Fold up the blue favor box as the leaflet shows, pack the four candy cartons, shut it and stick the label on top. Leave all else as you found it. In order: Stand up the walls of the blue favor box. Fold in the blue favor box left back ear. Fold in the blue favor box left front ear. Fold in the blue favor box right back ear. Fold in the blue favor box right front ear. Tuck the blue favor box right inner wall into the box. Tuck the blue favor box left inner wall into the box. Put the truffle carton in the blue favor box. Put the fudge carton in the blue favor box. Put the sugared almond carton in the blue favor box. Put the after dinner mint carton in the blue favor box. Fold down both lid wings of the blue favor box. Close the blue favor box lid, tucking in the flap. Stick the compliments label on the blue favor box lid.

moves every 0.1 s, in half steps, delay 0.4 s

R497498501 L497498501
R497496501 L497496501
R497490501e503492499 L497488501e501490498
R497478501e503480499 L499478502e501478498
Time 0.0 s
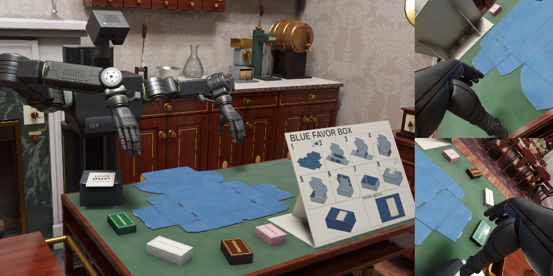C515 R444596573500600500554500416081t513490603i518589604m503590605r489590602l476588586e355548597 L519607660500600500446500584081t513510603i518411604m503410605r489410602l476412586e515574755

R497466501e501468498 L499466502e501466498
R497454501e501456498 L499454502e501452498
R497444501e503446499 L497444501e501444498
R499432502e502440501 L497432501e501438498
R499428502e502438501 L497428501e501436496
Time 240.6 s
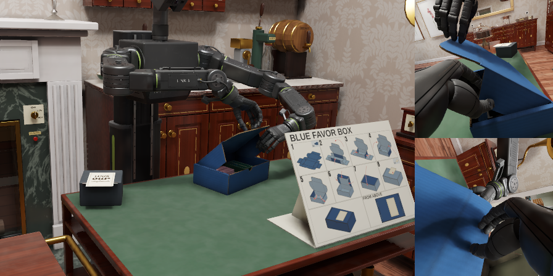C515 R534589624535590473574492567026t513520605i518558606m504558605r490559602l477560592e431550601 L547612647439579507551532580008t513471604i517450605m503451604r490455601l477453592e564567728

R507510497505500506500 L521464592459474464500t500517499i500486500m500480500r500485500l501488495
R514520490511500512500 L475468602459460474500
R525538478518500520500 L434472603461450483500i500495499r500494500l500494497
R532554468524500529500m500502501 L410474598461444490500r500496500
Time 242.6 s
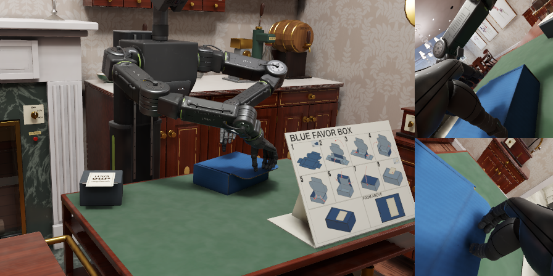C515 R544620615502600502576497565026t513520605i518558606m504559605r490559602l477560592e456566614 L513614649493584446509554583081t512510603i518412605m503411605r490411602l477416588e568559740

L501520496
Rt498500499
hold
hold
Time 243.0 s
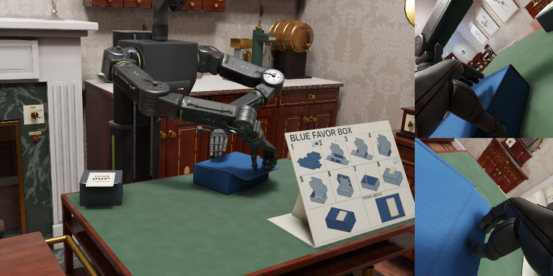C515 R544620615502600502576497565026t513520605i518558606m504559605r490559602l477560592e456566614 L506622641496585447506553585081t512510603i518412605m503411605r490411602l477416588e564567727

hold
R497506498 L501502496
R497512493t499499501 L502504490
R500528493
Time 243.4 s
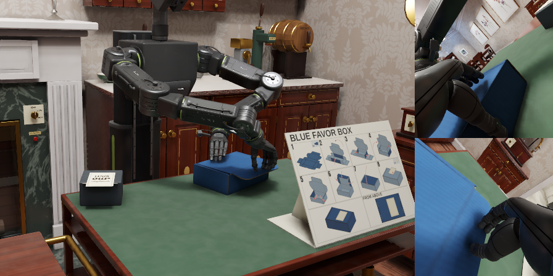C515 R544620615502600502576497565026t513520604i518558606m504559605r490559602l477560592e456566614 L507625640496585447506553584081t512510603i518412605m503411605r490411602l477416588e563569726

R499542494t498498501
R499556497t498497501e515522520
R498564499t498496501e516524523
R497564501
R496556502t501498501i500501500
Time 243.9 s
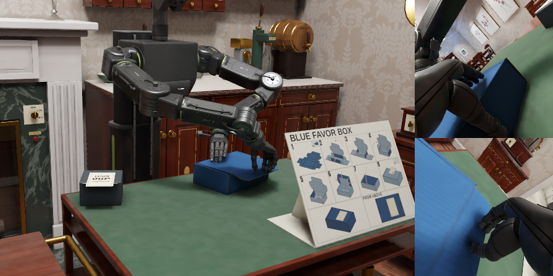C515 R544621614502600502576497565024t513522604i518558606m504559605r490559602l477560592e457567615 L507626639496585447506553584081t512510603i518412605m503411605r490411602l477416588e563569726

R494530505 L499496502498500499500
R493502507t502500500 L499494502496500499500
R489480509t503501500 L499492504493500500500
R488466511i501500500 L499492504490500500500t498498501
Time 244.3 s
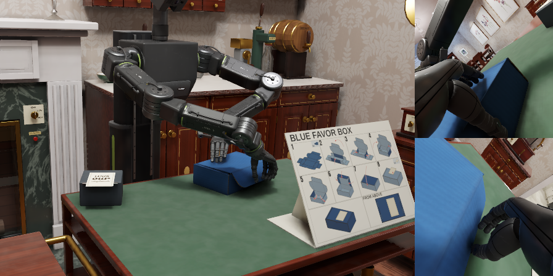C515 R545630614502600503576496565027t511519605i517558605m504559605r490559602l477560592e459570618 L507626639496585447506553584081t512510603i518412604m503411605r490411602l477416588e563569726

R486456513t504501500 L499490504487500501500t496496501
R484450513 L499486504486500500500t494494502
R481448516 L501484506483502500500t492492502
R479448520t505501500 L501480506483502500500t491490503
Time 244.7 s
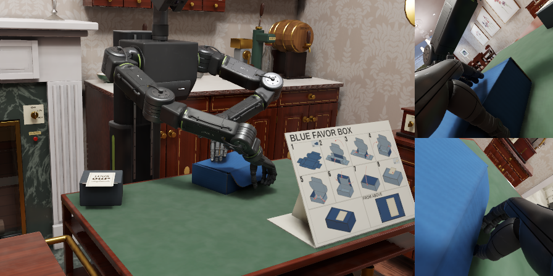C515 R544633614502600502576497565028t510519605i517559605m504559605r490559602l477560592e459572618 L507625639496584446506555584081t515513603i518412605m503411605r490411602l477416588e563570726

R478454521t505501499 L501480506483502500500t490489503
R477460523 L499482504486500500500t489488503
R475470522 L499484504488500499500t489487503
R471480524t504500500i501499500e474488482 L501486503491500499500t490487503
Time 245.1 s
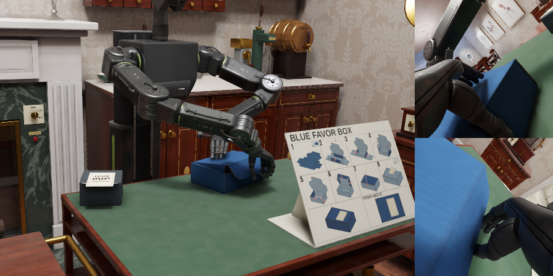C515 R542626615503600502576497565027t511520605i517559605m504559605r490559602l477560592e455569614 L507624640495580440505560580081t518516601i518412605m503411605r490411602l477416588e563572729

R470488526t504500500e473488483 L502488501
R470492526 L500490500t493489502
R479494520
R486496513t503500501i500499500 L500494500498502499500t495492501
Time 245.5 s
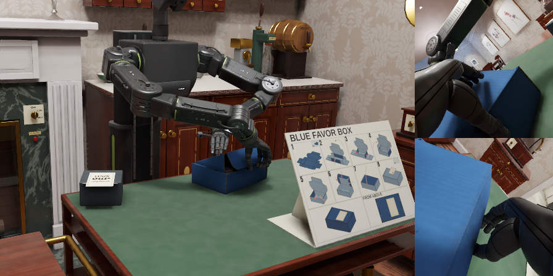C515 R539620618503600502576497565026t512520604i518559605m504559605r490559602l477560592e450566611 L507621640495575434505566575081t514513603i518412605m503411605r490411602l477415587e563574732

Lt496494501
Ri499499500 Lt497495501
Lt497496501
hold
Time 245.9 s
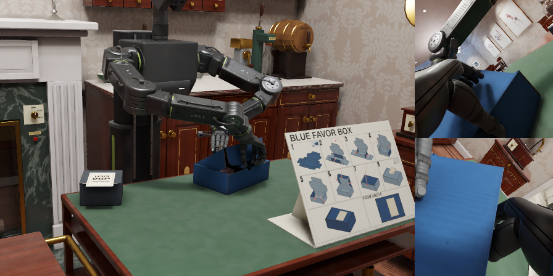C515 R536619622503600502576497565026t513520604i519559605m504559605r490559602l477560592e445564608 L507620640495574432505568573081t510507604i518412605m503411605r490411602l477415587e563574733

Rt503502500i500501500 Lt497497501
R499498502i500501500 L501502498
R500498500500502500500t502502500 L501506498501502498500t498498500
L502510497504502498500
L501512498506502499500
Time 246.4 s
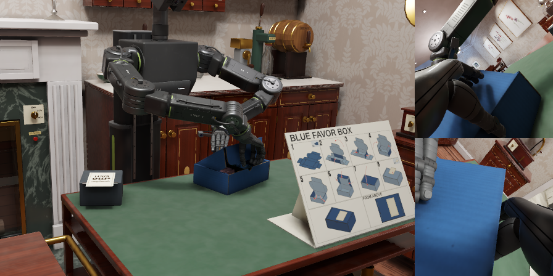C515 R535618622502600502575497566027t513519605i518558605m504559605r490559602l477560592e445564608 L507619640495573432505568573081t511507604i518412605m503411605r490411602l477414587e563574733

L501512496508500498500t498499500
R500498500t502501499 L501514496508500498500
L499514494510500500500t498501500r499504501
R501496498 L499516494510500500500
R501496498t503500500 L499516494512500501500t498501500m500503501r500506502
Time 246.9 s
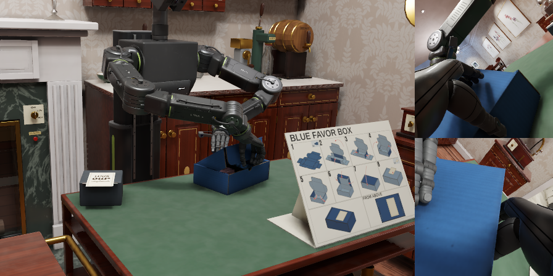C515 R535618622502600502576497565027t513520605i518559605m504559605r490559602l477560592e445564608 L507620640495574433506567574081t512507604i518412605m503411605r490409601l477414587e563574733

R502496497 L499516494513502499500t498501499r500507502
R501498498 L497514493513502499500m501504501r500507503
R503500499 L498512496513502499500t498500500m501505501r500507502
R503502499 L498512496512500501500t498500500r501507502
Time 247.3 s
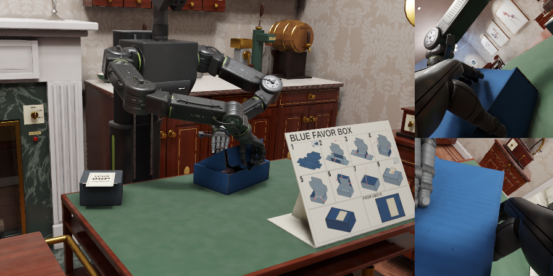C515 R535618622502600503576497565026t512521604i517559605m504559605r490559602l477560592e445564608 L508621640495576435506565576081t512508604i518412605m503409605r489407601l477414587e563573732

R504500498t503499501 L498514496513500499500m500506501r501508502
R508488491 L496518495516500499500
R514472487 L497520493518502498500m500506501r501507502
R505454493 L496516495517502500500r501507502
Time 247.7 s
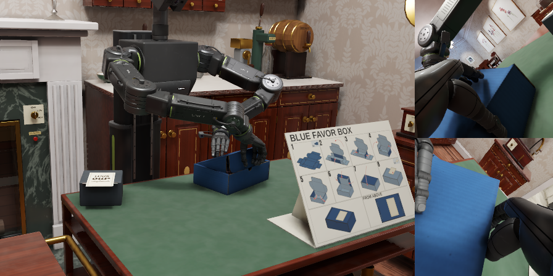C515 R536618621502600502576497565026t512521604i517559605m504559605r490559602l477560592e446564608 L508623639496579439506561579081t512509603i518412605m504409605r489408601l477414587e563572730

R491448506 Lt499499500m501505501
R470460526t498500500 Lm501504501r501503501
R457482538 Lr501501500
R453506543e457498482
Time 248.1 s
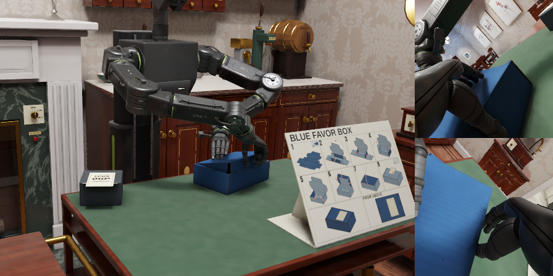C515 R537618620502600503576497565027t514520605i518559605m504559605r490559602l477560592e448564609 L508625639496583444506556582081t512510603i518412605m503411605r489412602l477414587e563570727

R459522538e465504488 Lt499498501r501500500
R470534526
R483538515 Lr500499500
R490542508 Lt500498500r500499500
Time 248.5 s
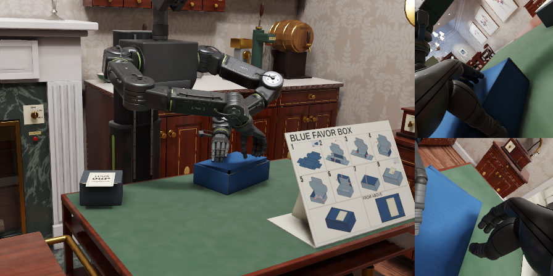C515 R535611623502600502576497565027t514520605i518559605m504559605r490559602l477560592e444561607 L508625639496585448507553585081t512510603i518412605m503412605r489414603l477414587e563568726

R495538504 Lr500499500
R498528503 Lm501503501r500498499
hold
Lm500498500
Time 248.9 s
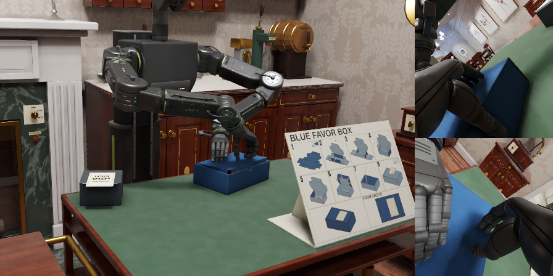C515 R530616628502600502576497565027t513520605i518559605m504559605r490559602l477560592e439562605 L508625639496585448507552585081t512510603i518412605m503412605r490413603l477414587e563568726

Lt500499500m499497499
Rt501500499 Lt500498500
hold
Rt502500500 Lt500498500m500499500
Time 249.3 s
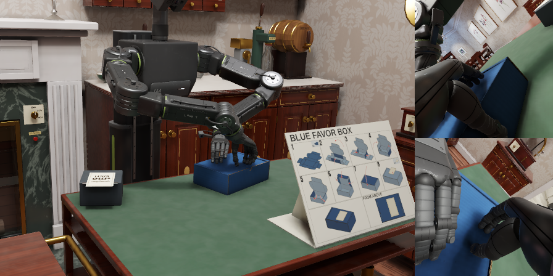C515 R529620628502600502576497565026t512520605i518559605m504559605r490559602l477560592e439565606 L508626638496586448507552585081t513509603i518412605m504415606r490412602l477414587e563568725

Rt502500500 Lt500497501
R497498501t502497500i500503500m500503500r500503500l500504500 L499496502
R497478501t502494500i500505500m500505500r500505500l500505500 L494474505
R496452499501502498500 L494448513
R476430488500514500500 L510428534505512496500
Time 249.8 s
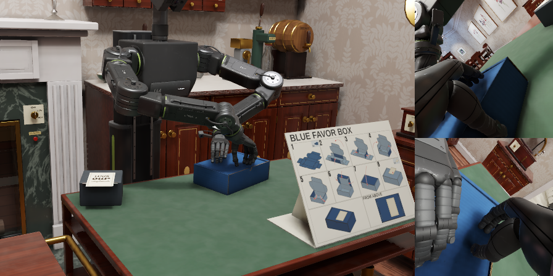C515 R529620628502600502576497565027t512520604i518559605m504559605r490559602l477560592e440565606 L507626639496586448507552585081t513507603i518412605m503412605r490411602l477414587e563568725

R451424473502528504500t499499501e441448473 L538422558512524494500t499503500e535382558
R420440454502546508500 L570432578518540491500t500505500
R397462441505558511500t499501500 L593446591524548490500e524344606
R383480433505568511500 L606456600528554491500e508356615
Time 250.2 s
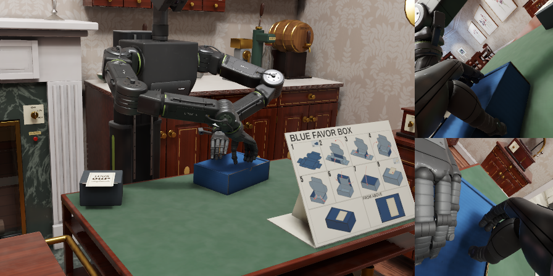C515 R529617628503600502576496565036t513515604i518563605m504564605r490564602l477565592e439564605 L507622639496586448507552585081t513505604i518412605m503411605r490411602l477414587e564566725

R378490430506570512500 L611460604531554490500t500501500
R375492428505572513500 L613464608531554490500e488422616
R377494429505572513500 L609466612531550490500e486468619
R376494426505572513500 L599470624528538491500e480504630
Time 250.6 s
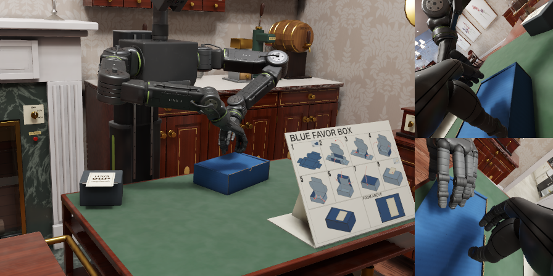C515 R517608621499600503590499544037t513515605i518564605m504564605r490564602l477565592e427556601 L517612651491590457527543586081t513509604i518412605m503411605r490411602l477414587e569548737

R378494427505572513500 L586476635524522490500e470532645
R376494426505572513500 L567478646517504493500e452558664
R375494428505572513500 L546482654512490496500e426584680
R374494425505572513500 L534482658509480497500e401600682
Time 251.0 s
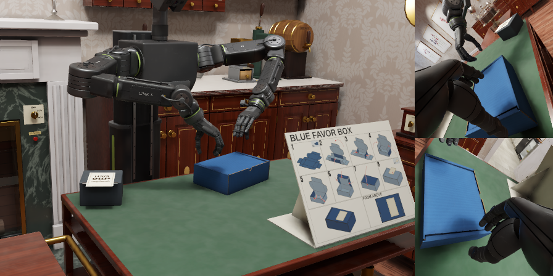C515 R498607609495600507600504507036t513515604i518564605m504564605r490564602l477565592e406552600 L534606667486595474553530580081t513510603i518412605m503411605r490411602l477414587e568533756

R374494425505572513500 L529484661507476497500e375600669
R374494425504572515500 L528484660507474497500e360590646
R373494424504572515500 L526486659507474497500
R373494424503572514500 L524486648508476498500
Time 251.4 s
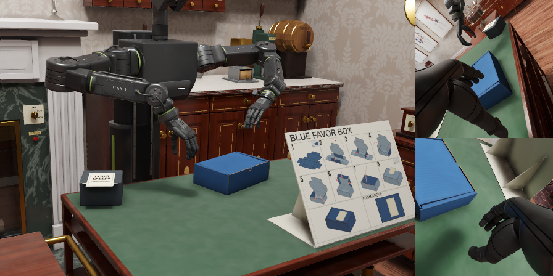C515 R479606598493599513594511469036t513515604i518564605m504564605r490564602l477565592e388549605 L544602690488598482556522580081t513510604i518412605m503411605r490411602l477414587e562540781

R373494424503574514500 L519488630506478499500
R373496424504574515500 L512492591
R374496425504572515500 L507496553504492501500
R375498423504572515500
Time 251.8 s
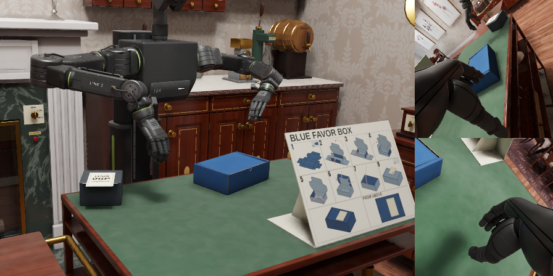C515 R459605587492598519575518436036t512515604i518564605m504564605r490564602l477565592e374548612 L549599714492598482545520587081t513510604i518412605m503411605r490411602l477414587e541556807

R378502427505570513500 L502502508
R403520443503556509500
R433538463502536508500
R465538480501518506500
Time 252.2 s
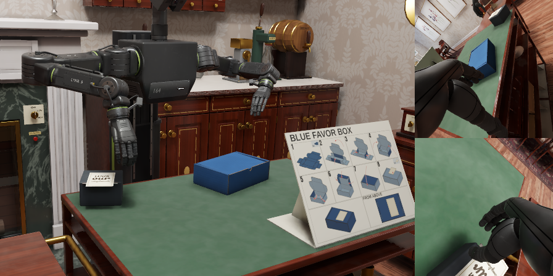C515 R440604575494597524543524413036t512515604i518564605m504564605r490564602l477565592e365547618 L551598728494598483538518591081t513510604i518412605m503411605r490411602l477414587e525561816

R484526491499508504500
hold
hold
hold
